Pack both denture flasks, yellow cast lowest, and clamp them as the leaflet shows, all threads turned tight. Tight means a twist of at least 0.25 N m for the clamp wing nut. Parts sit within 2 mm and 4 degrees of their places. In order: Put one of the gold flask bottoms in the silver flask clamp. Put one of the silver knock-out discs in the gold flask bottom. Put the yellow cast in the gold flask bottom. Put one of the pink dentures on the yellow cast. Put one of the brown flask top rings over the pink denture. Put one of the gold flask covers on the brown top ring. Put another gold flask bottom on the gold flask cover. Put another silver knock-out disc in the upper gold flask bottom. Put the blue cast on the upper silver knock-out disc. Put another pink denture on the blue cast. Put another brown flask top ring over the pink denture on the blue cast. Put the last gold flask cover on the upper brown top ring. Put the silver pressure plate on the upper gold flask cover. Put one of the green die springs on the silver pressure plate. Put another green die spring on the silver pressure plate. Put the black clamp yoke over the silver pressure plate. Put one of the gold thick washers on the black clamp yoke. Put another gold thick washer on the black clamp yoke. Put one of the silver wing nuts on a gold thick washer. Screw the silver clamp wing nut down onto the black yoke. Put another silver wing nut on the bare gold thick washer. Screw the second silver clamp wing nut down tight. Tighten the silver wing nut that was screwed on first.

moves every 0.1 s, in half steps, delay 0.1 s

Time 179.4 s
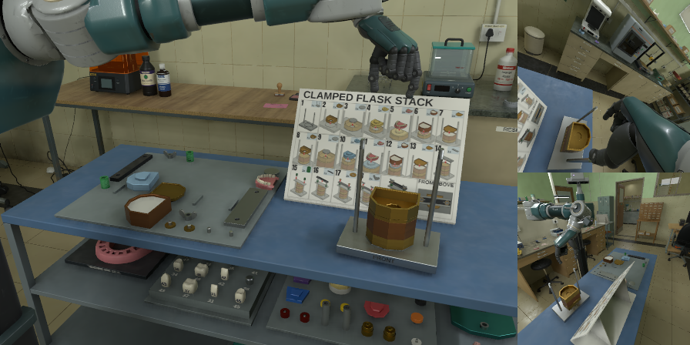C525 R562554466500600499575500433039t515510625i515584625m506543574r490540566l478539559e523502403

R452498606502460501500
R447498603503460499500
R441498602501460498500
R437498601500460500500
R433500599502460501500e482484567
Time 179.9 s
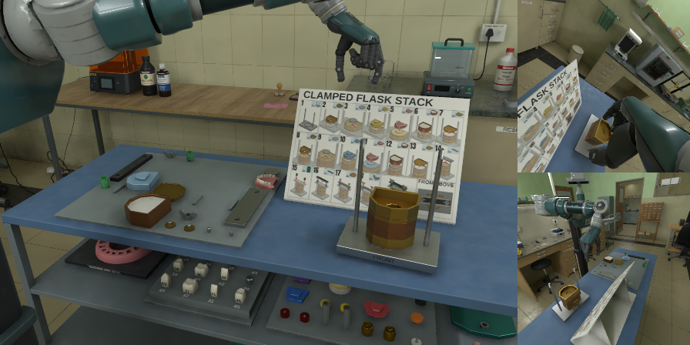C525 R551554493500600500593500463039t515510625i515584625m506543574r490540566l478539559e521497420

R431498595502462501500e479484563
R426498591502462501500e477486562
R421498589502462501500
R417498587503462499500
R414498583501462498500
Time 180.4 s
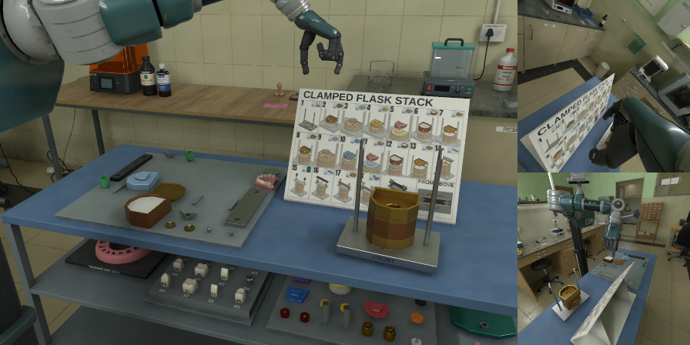C525 R534554518500600500600500496039t515510625i515584625m506543574r490540566l478539559e516494436

R411498580500462500500e469494556
R409500574500462500500e467494555
R407500571502462501500e466496553
R407510566502464501500e467504551
R418540556502470501500
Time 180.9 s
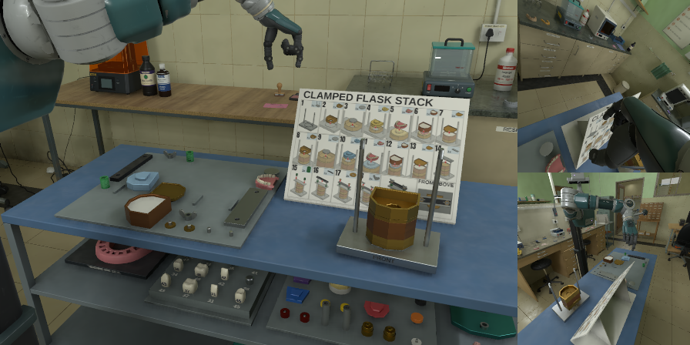C525 R512554538500600499596500529039t515510625i515584625m506543574r490540566l478539559e508492451

R436572541500478500500
R466600521500488500500
R486612507502494501500e493554523
R496618498e492552521
R497616496
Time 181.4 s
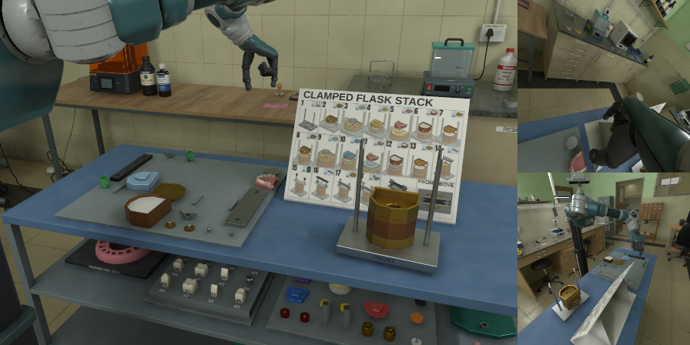C525 R499573548500600499590500545039t515510625i515584625m506543574r490540566l478539559e503501460

R496616498
R497618496
R496618498e478566523
R499616497e474564523
R509608495
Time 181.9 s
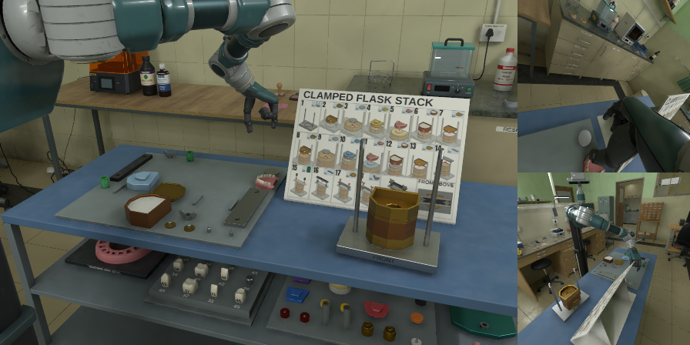C525 R499603547499600499589501545039t515510625i515584625m506543574r490540566l478539559e500516465

R520600490
R530580488503500499500
R531560486
R520532490
R507510494
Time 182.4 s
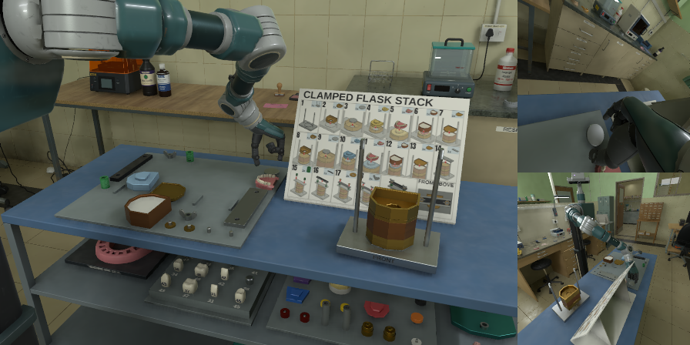C525 R504626546499600500589501545039t515510625i515584625m506543574r490540566l478539559e496530467

R498498499502500501500
hold
hold
R498510499
R498520499
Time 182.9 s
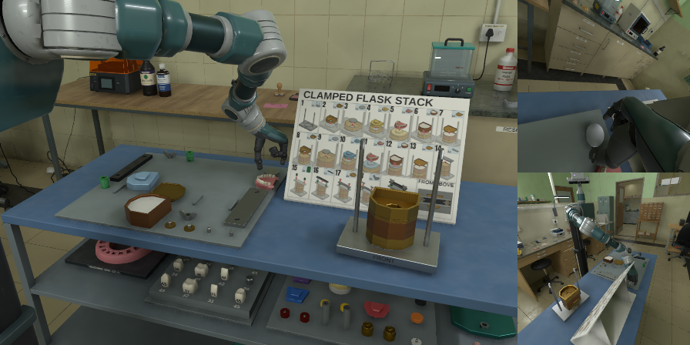C525 R506627545499600501589501545039t515510625i515584625m506543574r490540566l478539559e497531466

R496528500
R496524500e482514509
R495516497e487510509
hold
hold
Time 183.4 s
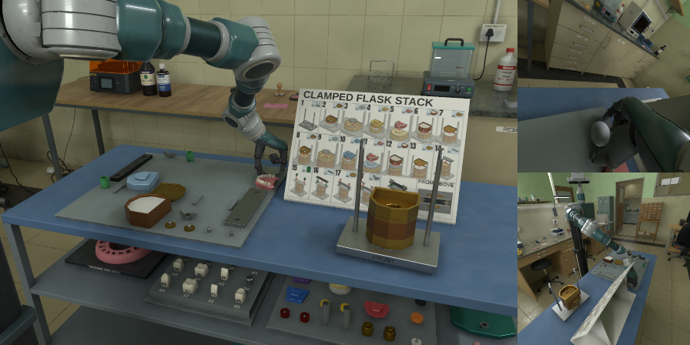C525 R505633546499600501589500545039t515510625i515583625m506543574r490540566l478539559e494534468

hold
Rt500504500i500497500
Rt500507500i500495500
R499500497t500506500
Ri500495500
Rt500504500i500495500
Ri500495500
Rt500504500i500495500
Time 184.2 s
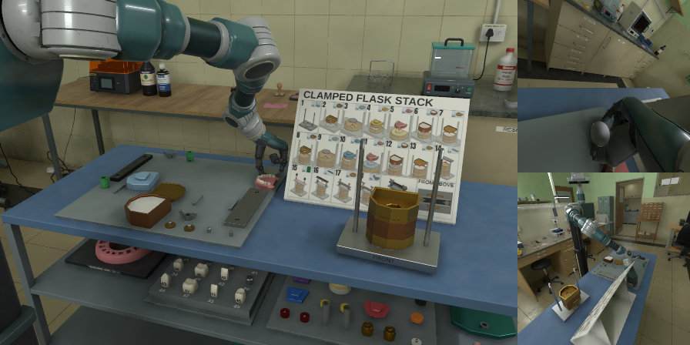C525 R506633546499600501589501545031t515515625i515578625m506543574r490540566l478539559e494534467

Rt500504500i500495500
Rt500505500i500494500
Ri500494500
Rt500503499i501497499
Rt500507499i501493499m500500499r500500499l501500499
Rt501512498i502489498m500500497r500500497l501500497
Ri501488498
Rt500513498i501488498m500500497r500500497
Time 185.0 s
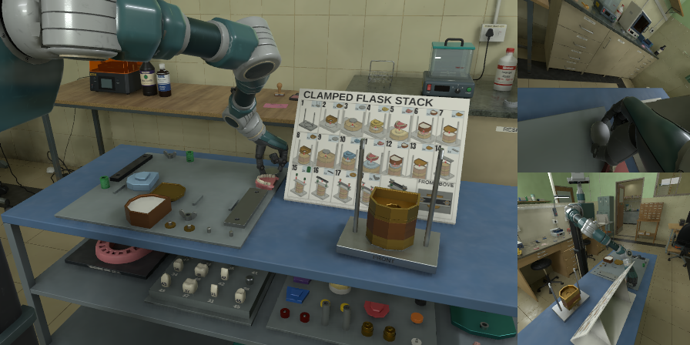C525 R506633546499600501589500545025t515519625i515574625m506543572r490540564l479539558e494534467

Rm500500497r500500497l500500498
Ri501488498m500500497l500500498
Rt501512498m500500497r500500497l501501498
Rm500500497r500500497l501501498
hold
R496500498m500500497r499501497l500500498
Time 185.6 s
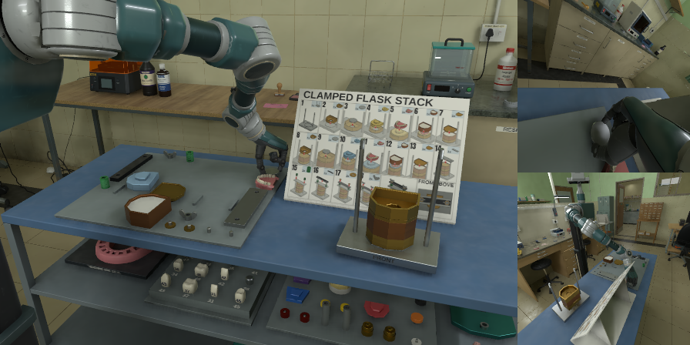C525 R506633546499600501589501545025t515519624i515574625m506544567r491540559l479540554e494534467

hold
R496498498
Rm500501498r500501499l500501499
hold
R497496496
Rr500501499l500501499
R499494497
R498492499
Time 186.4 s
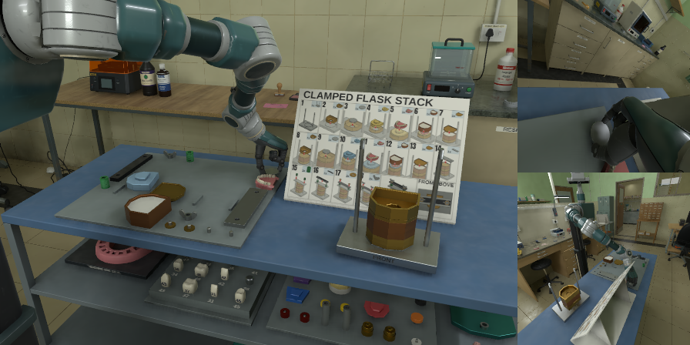C525 R505633546499600501589501545025t515519624i515574625m506545563r490542557l478541551e494534467

R498488499
R496488498
hold
hold
hold
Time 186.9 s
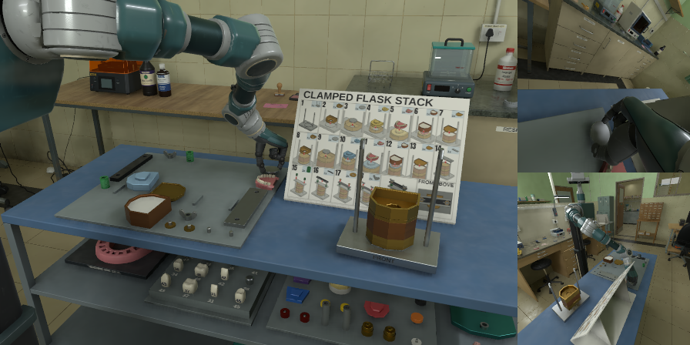C525 R506631546499600501589501545025t515519624i515574625m506545563r490542556l478542551e495533467

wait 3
R499500497
hold
R498498499
hold
hold
R497486496
